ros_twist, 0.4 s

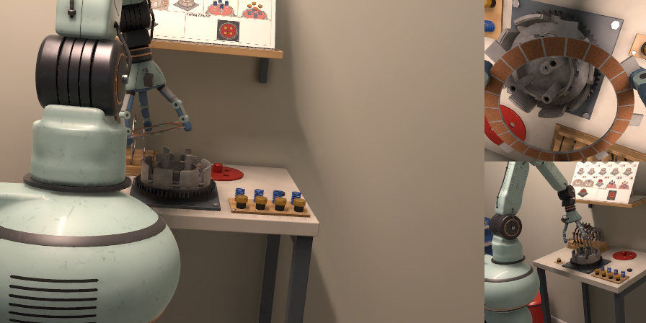R 371 -100 145, -3 -25 -97, 31 92 -24, 132, tips 0 -80 147, 59 33 149, -65 36 148. Base. Camera -1040 -140 431, 97 -11 -24, -9 -99 9

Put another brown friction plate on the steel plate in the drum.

twist: {linear: {x: -0.011, y: -0.111, z: -0.074}, angular: {x: 0.53, y: -0.09, z: -0.15}}
gripper: {position: 0.117}
thumb: {thumb_x: -0.002, thumb_y: 0.000, thumb_z: 0.000}
index: {index_x: 0.003, index_y: 0.000, index_z: 0.000}
middle: {middle_x: 0.000, middle_y: 0.000, middle_z: 0.000}
cmd_vel: {linear: {x: 0.000, y: 0.000}, angular: {z: 0.000}}
